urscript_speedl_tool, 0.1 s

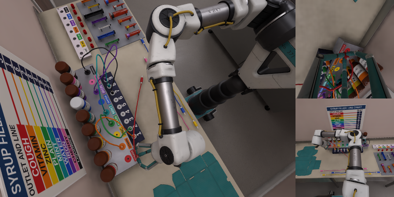R 3 673 -86, -52 83 -21, -76 -56 -34, 8, tips 0 -6 198, 11 6 199, -11 5 199. Base. Camera 784, 6 96 26, 100 -7 0

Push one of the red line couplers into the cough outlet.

speedl(in_tool([0.000, 0.062, 0.064, 0.00, 0.00, 0.00]), a=5)
rq_move(255)
set_thumb([0.000, 0.000, 0.000])
set_index([0.000, 0.000, 0.000])
set_middle([0.000, 0.000, 0.000])
set_base([0.000, 0.000, 0.00])
